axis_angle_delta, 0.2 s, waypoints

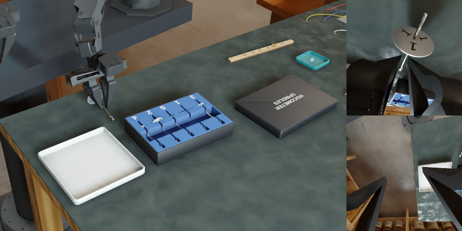R 406 -251 234, -2 -5 -100, 3 100 -5, 66. L 434 9 23, 30 -5 -95, 16 99 0, 13. Camera 1256 -595 744, -56 58 -60, 70 71 3

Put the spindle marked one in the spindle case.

right position: 0.0 0.0 0.0; rotation: 0.93 -0.31 -0.20 0.1
left position: 0.0 0.0 0.0; gripper: 0.0
